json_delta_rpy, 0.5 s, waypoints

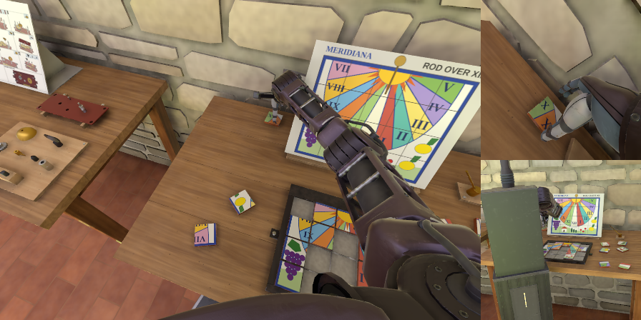R 674 -250 888, 0 0 -100, 94 -34 0, 75, tips 13 -5 105, 20 83 105, 6 83 106, -8 33 55, -18 33 50. Base. Camera 122 -16 1431, 55 -11 -83, -19 -98 0

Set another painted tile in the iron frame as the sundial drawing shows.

{"arm": {"position": {"x": -0.1, "y": -0.5, "z": -27.1}, "grip": 0.82, "thumb": {"thumb_x": 0.1, "thumb_y": 5.0, "thumb_z": 0.1}, "index": {"index_x": 0.0, "index_y": -6.5, "index_z": 0.1}, "middle": {"middle_x": 0.0, "middle_y": -6.1, "middle_z": 0.0}, "ring": {"ring_x": 0.0, "ring_y": -0.1, "ring_z": 0.0}, "little": {"little_x": 0.3, "little_y": -0.3, "little_z": -0.7}}, "base": {"forward": 0.0, "left": -0.4, "turn_left": 0.0}}
